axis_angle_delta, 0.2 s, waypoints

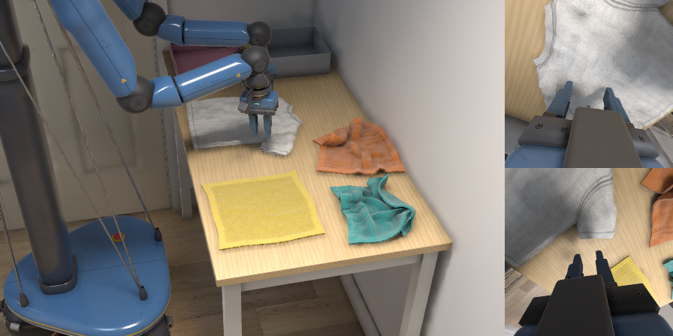R 536 -168 82, 7 -1 -100, 89 -45 7, 27. L 575 51 48, 0 0 -100, -94 -34 0, 60. Base. Camera 200 -1659 1093, 16 79 -60, 98 -21 0

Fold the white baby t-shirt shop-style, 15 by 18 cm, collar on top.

right position: -1.2 0.5 -0.1; rotation: 0.23 0.06 -0.97 2.3
left position: 0.1 -0.6 0.3; rotation: 0.00 0.00 1.00 7.1
base: 0.0 0.0 0.0
